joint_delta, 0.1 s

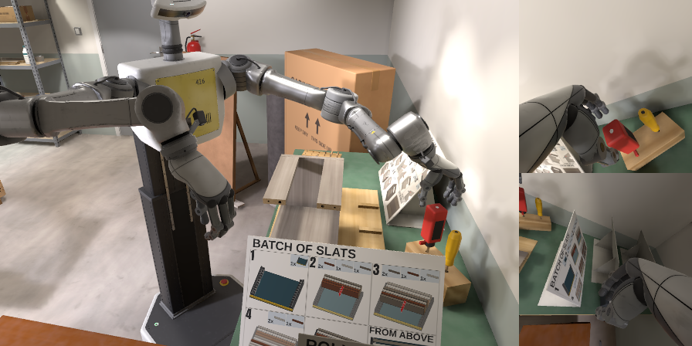R joints 81 77 -69 114 82 -70 49, 651 -291 1107, -17 1 -99, 97 17 -17, 20, tips 16 33 134, 25 69 135, 6 68 135, -11 69 132. L joints 71 35 -61 62 39 -93 94, 836 303 980, -1 2 -100, -54 -84 -1, 67, tips 12 -9 134, 25 -92 135, 6 -92 135, -11 -93 131. Torso joints 854. Base. Camera 1159 -604 1509, -68 58 -45, 66 75 -3

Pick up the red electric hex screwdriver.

R500500500499500500499499t500500500i500500500r500500500 L480503495508491533484499t500500500r500501500 B500500500
